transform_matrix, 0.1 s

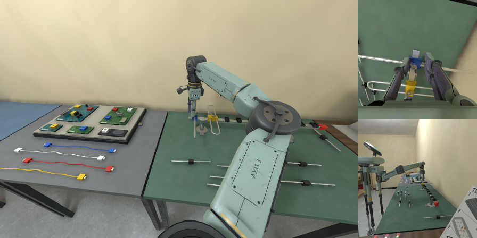R 796 81 129, 0 0 -100, 95 30 0, 34. Base. Camera 240 21 500, 77 19 -61, 24 -97 0
matrix: -0.300 0.954 -0.001 0.796 0.954 0.300 -0.001 0.081 0.000 -0.001 -1.000 0.129; gripper: 0.034
base: 0.000 0.000 0.000

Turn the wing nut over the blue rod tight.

matrix: -0.366 0.931 -0.001 0.811 0.931 0.366 -0.001 0.094 0.000 -0.001 -1.000 0.129
